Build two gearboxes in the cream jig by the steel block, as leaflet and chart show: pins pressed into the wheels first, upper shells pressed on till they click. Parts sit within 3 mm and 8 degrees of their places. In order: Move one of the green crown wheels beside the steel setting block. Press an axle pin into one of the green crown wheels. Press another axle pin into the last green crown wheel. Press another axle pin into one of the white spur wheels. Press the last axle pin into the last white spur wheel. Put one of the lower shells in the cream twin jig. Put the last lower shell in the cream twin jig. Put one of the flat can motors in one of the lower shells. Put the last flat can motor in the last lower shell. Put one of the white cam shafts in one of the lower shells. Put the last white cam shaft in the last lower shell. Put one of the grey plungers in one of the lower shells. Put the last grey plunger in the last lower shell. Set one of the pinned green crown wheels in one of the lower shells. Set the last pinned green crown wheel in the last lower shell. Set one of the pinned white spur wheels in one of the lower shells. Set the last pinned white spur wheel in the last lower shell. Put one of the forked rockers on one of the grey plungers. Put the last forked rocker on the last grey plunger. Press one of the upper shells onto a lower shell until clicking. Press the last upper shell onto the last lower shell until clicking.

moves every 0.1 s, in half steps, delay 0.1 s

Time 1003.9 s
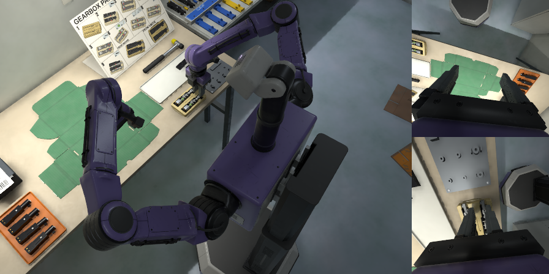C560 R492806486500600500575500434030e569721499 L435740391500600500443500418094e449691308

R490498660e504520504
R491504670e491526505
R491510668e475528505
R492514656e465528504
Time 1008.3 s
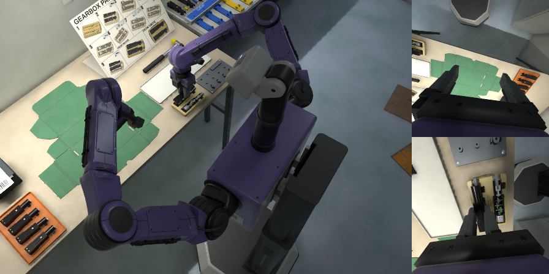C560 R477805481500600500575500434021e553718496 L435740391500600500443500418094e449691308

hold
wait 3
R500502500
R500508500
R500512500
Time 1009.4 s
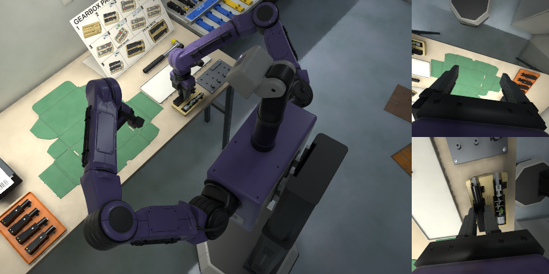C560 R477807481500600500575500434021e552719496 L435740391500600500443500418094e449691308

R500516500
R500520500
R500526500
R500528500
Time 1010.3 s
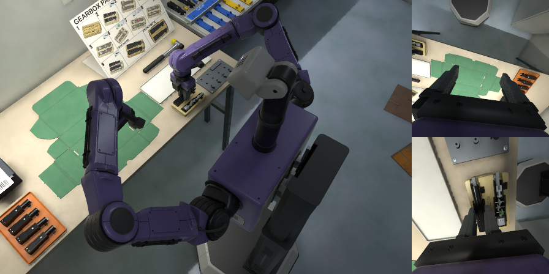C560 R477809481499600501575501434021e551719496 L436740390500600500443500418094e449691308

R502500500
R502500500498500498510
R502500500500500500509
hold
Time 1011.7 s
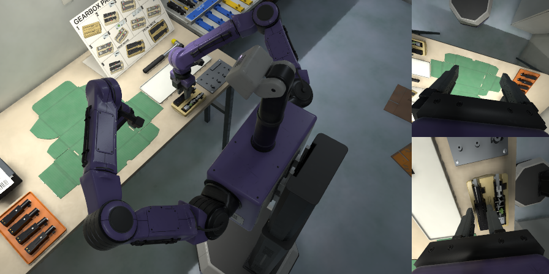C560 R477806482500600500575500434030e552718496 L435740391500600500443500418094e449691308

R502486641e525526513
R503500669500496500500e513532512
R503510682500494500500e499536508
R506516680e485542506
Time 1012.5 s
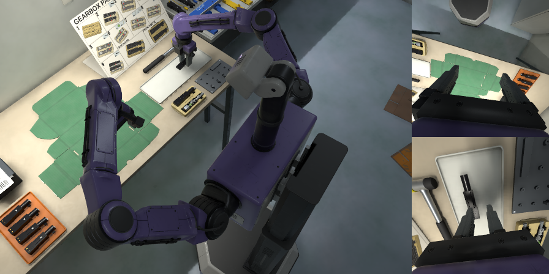C560 R477807528500600499578499438030e553727498 L435740391500600500443500418094e449691308

R500510532
hold
R500502504
hold
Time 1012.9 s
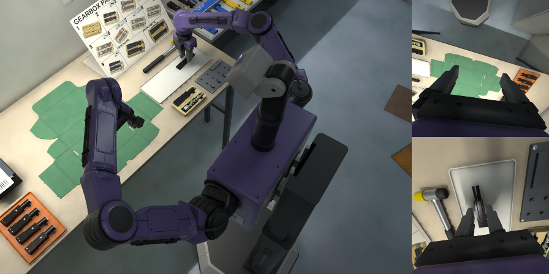C560 R477808534500600500579500438030e550730498 L435740391500600500443500418094e449691308

hold
R498510498
R496520496
R496522496
R496518498
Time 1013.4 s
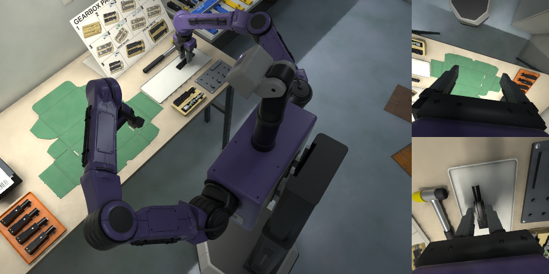C560 R477810533500600500579500438030e549730498 L435740391500600500443500418094e449691308

R498512500
R500510500
R500508500
hold
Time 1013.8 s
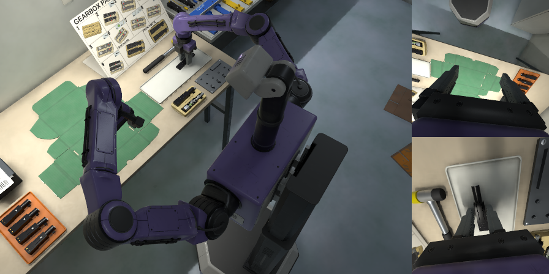C560 R477812533500600500579500438030e548732498 L435740391500600500443500418094e449691308

hold
hold
R500500498500502500470
hold
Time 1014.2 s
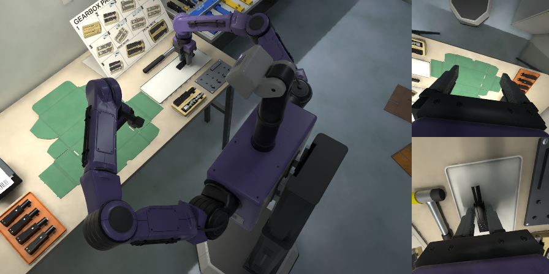C560 R477813533500600500579500438030e548732498 L435740391500600500443500418094e449691308

hold
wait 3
R500492500
R500486496
R503478476
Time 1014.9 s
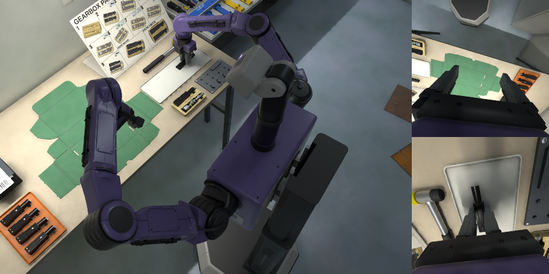C560 R477813533500600500578500438021e548732498 L435740391500600500443500418094e449691308

R508474451
R512472411500502500500e547468507
R518472377e556462506
R521476351500504500500e554462504
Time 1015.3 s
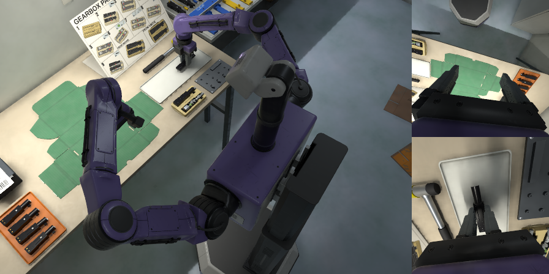C560 R477809527500600500578500438021e552728498 L435740391500600500443500418094e449691308

R523478336498504500500e544462501
R524484328e530464497
R524486328498504498500e517466494
R523490338498504498500e505470493
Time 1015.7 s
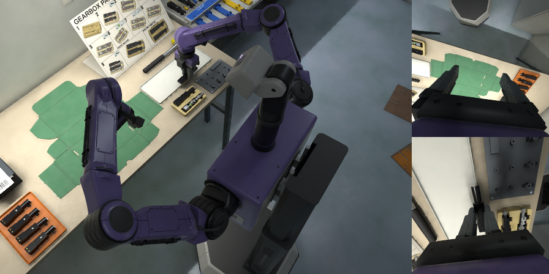C560 R480806504499600501577501436021e560722499 L435740391500600500443500418094e449691308

R521492351498504498500
R518496379
R515500407498502500500
R511506441
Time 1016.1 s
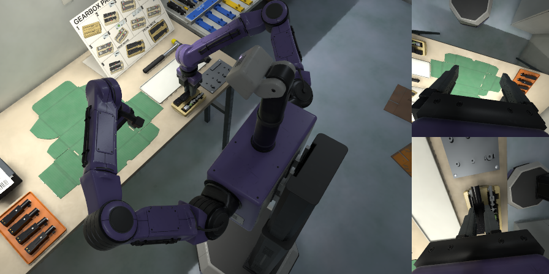C560 R484804481500600501576501435021e560718498 L435740391500600500443500418094e449691308

R506510468
hold
hold
hold
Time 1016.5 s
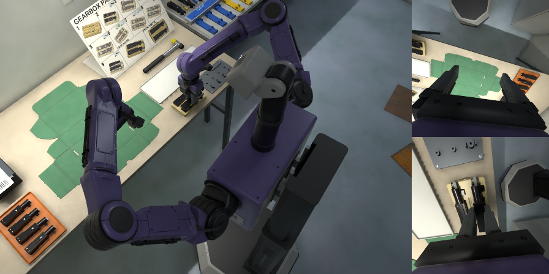C560 R485805473500600500575500434021e558716497 L435740391500600500443500418094e449691308

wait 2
R500502500
R502504500
R502508500
R502510500
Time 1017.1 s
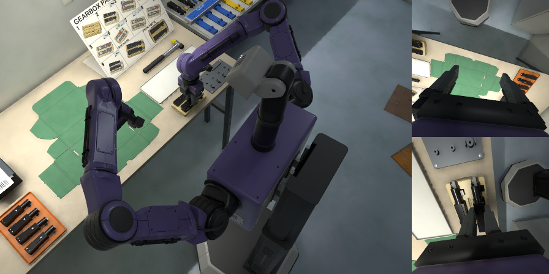C560 R485806473500600500575500434021e558717497 L435740391500600500443500418094e449691308

R500514500
R500516500
R500516500
R500516500
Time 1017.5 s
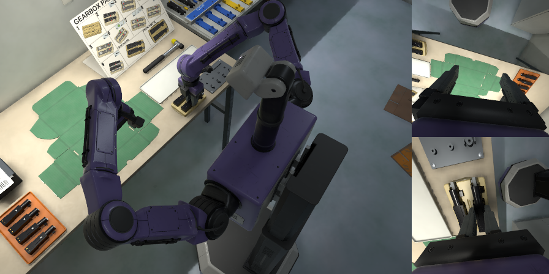C560 R485808473500600500575500434021e557717497 L435740391500600500443500418094e449691308

R500516500
R500520500
R500526500
R500528500
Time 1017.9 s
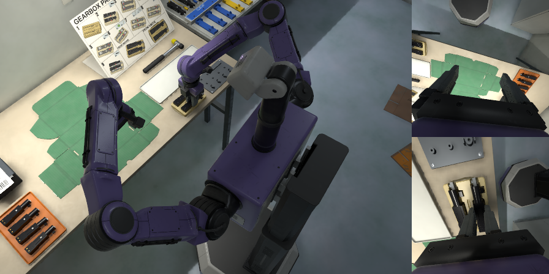C560 R485808473500600501575501434021e557717497 L435740390500600500443500418094e449691308

hold
R500526500
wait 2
R500512500
R500502500e504506502
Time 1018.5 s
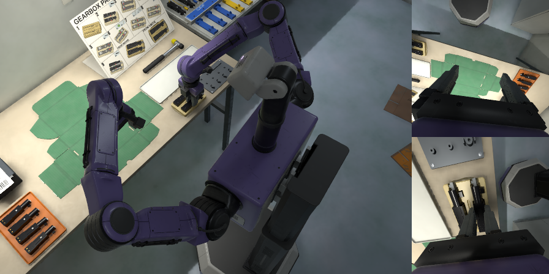C560 R485808473500600500575500434021e557718497 L436740390500600500443500418094e449691308

R500500500
R500498500500500500510
R500498500500500500509
hold
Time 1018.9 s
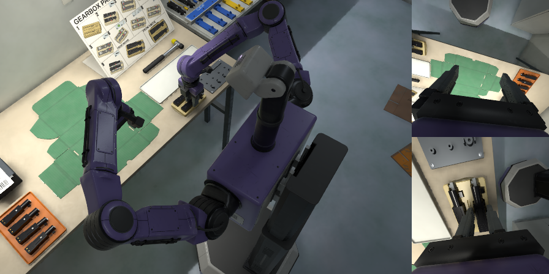C560 R485809473500600500575500434031e557718497 L435740391500600500443500418094e449691308

hold
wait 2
R500492500
R500482500500502500530
R502460498
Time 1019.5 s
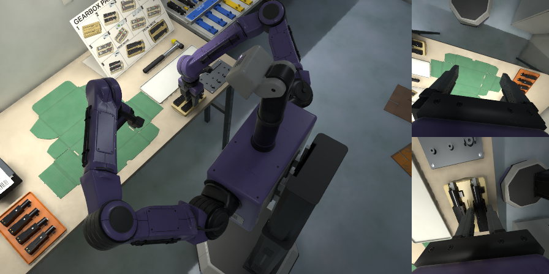C560 R485808473500600500575500434030e557718497 L435740391500600500443500418094e449691308

R504436496
R505414494
R507394493e533462490
R509396491
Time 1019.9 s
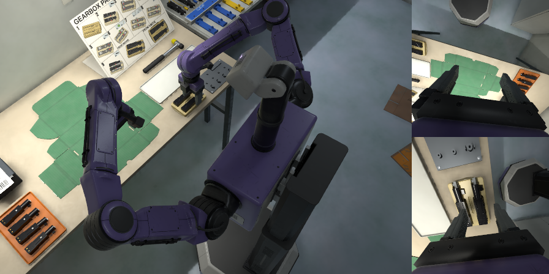C560 R485800473500600500575500433060e560714497 L435740391500600500443500418094e449691308

R509414491
R507444495
hold
hold
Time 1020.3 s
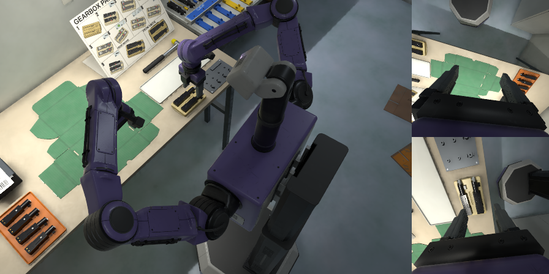C560 R487786472500600500575500433060e564709495 L435740391500600500443500418094e449691308

hold
hold
hold
hold
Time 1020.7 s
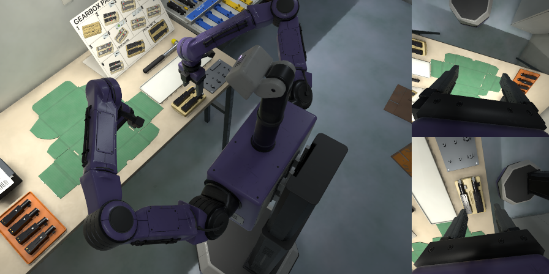C560 R487785472500600500575500433060e565709495 L435740391500600500443500418094e449691308

hold
hold
hold
hold
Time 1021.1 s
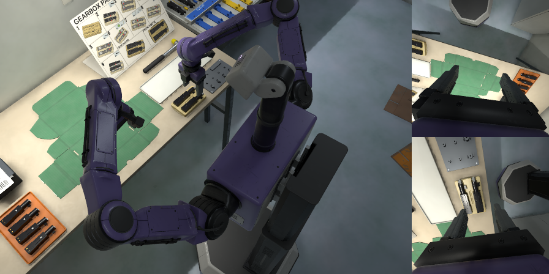C560 R487785472500600500575500433060e565709495 L435740391500600500443500418094e449691308

hold
hold
hold
hold
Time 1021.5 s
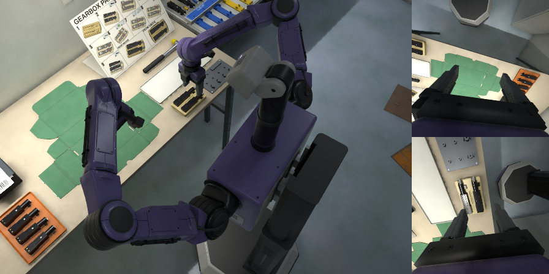C560 R487785472500600500575500433060e565709495 L435740391500600500443500418094e449691308

done
